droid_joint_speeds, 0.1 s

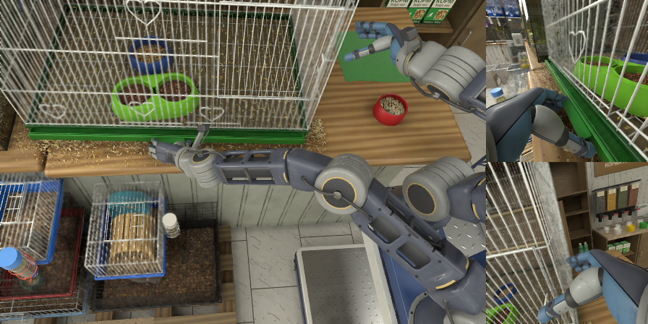R joints 66 -39 12 140 152 -15 -70, 404 -388 401, 78 -39 -49, -45 -89 -1, 81, tips 13 -10 103, 18 89 104, 3 90 105, -11 90 102. L joints -50 74 -32 55 -69 -23 151, 810 -393 27, -4 -72 -69, -100 6 0, 81, tips 13 7 104, 18 -88 104, 3 -85 105, -10 -85 103. Torso joints 591. Camera 722 189 933, -11 -49 -87, -99 8 8

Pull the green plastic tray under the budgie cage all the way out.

[0.00, 0.00, 0.00, 0.00, 0.00, 0.00, 0.00, 0.00, 0.000, 0.000, 0.000, 0.000, 0.000, 0.000, 0.000, 0.000, 0.000, 0.000, 0.000, 0.000, 0.00, 0.00, 0.00, 0.00, 0.00, 0.00, 0.00, 0.43, 0.000, -0.134, -0.012, 0.001, 0.082, 0.008, 0.000, 0.054, 0.000, 0.000, 0.000, 0.000, 0.000]
